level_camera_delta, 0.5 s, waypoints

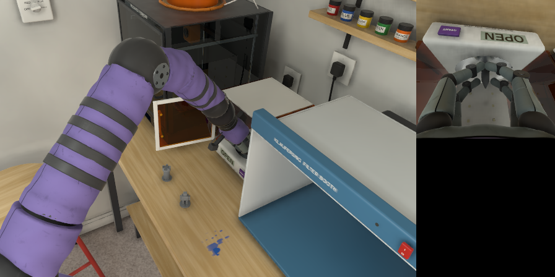R 146 657 831, 44 82 36, -63 0 78, 0, tips 18 -8 143, 18 7 142, -18 17 146, -18 -18 146. Camera 742, 3 61 79, 100 -5 0

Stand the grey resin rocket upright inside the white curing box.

R500504501500500500505t500495502i500505502m500495498r500507498
